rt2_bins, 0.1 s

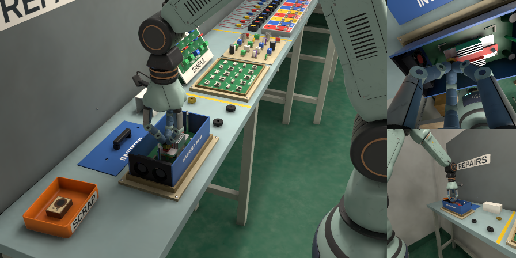R 407 7 85, 0 0 -100, -77 -64 0, 2, tips 0 -9 146, 8 4 146, -8 4 146. Base. Camera 48 700 613, 32 -77 -54, -92 -39 0

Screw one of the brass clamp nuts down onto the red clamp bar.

0 128 128 128 128 128 102 226 128 128 128 128 128 128 128 128 128 128 128 128
